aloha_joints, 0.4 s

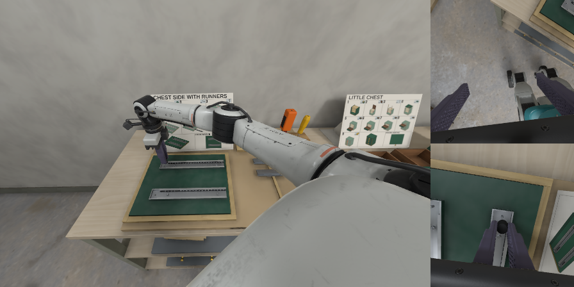R joints 79 10 -79 38 -103 87 -25, 628 -152 876, 0 0 -100, 80 -61 0, 19. L joints 120 58 -84 119 -59 109 -112, 330 240 1146, 0 0 -100, 0 -100 0, 128. Torso joints 382. Base. Head -39 41. Camera 136 -53 1359, 59 -47 -66, -63 -78 0
[2.094, 1.009, -1.461, 2.082, -1.034, 1.896, -1.961, 1.00, 1.387, 0.170, -1.387, 0.670, -1.806, 1.522, -0.431, 0.15, 0.382, 0.000, 0.000, 0.000, -0.676, 0.720]

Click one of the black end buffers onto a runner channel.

[2.094, 1.010, -1.461, 2.082, -1.035, 1.895, -1.962, 1.00, 1.384, 0.127, -1.390, 0.602, -1.807, 1.506, -0.455, 0.00, 0.382, 0.000, 0.000, 0.001, -0.676, 0.719]
